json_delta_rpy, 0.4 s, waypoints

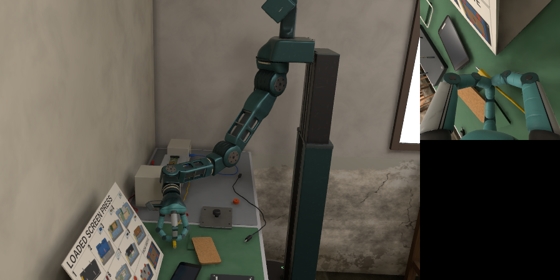R 403 481 34, -13 53 -84, 20 -82 -54, 2, tips 0 -6 133, 9 5 136, -9 5 136. Base. Camera 235 1624 791, 5 -94 -33, -100 -6 3

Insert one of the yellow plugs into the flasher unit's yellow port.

{"arm": {"position": {"x": 1.9, "y": -51.3, "z": 147.4}, "rotation": {"roll": 19.8, "pitch": -0.6, "yaw": -4.7}, "grip": 0.00, "thumb": {"thumb_x": 0.0, "thumb_y": 2.7, "thumb_z": -1.1}, "index": {"index_x": -7.7, "index_y": -4.5, "index_z": -6.6}, "middle": {"middle_x": 7.7, "middle_y": -4.5, "middle_z": -6.5}}}
